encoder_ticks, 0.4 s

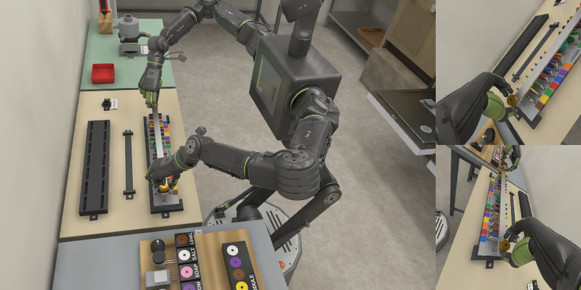R joints 111 68 -126 108 -64 40 140, 441 -255 103, 1 1 -100, 46 89 1, 27, tips 15 26 124, 23 68 124, 6 68 125, -10 43 56, -22 42 51. L joints 109 53 -124 118 -120 41 -127, 476 173 104, 1 0 -100, -89 46 -1, 29, tips 16 -24 124, 23 -68 125, 6 -68 125, -10 -42 58, -22 -41 53. Torso joints 443. Base. Camera 594 897 947, -27 -69 -67, -96 28 9
3306,2826,620,3279,1319,2502,3646,27,15,26,124,23,68,124,6,68,125,-10,43,56,-22,42,51,3288,2651,636,3387,681,2509,605,29,16,-24,124,23,-68,125,6,-68,125,-10,-42,58,-22,-41,53,443,0,0,2048

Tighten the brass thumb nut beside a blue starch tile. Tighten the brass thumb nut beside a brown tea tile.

3199,2730,736,3103,1514,2764,3175,33,15,22,124,23,71,125,6,72,125,-10,40,61,-21,39,57,3226,2566,717,3425,570,2834,1079,35,15,-21,124,23,-71,125,6,-72,125,-10,-42,63,-21,-39,57,443,0,0,2048
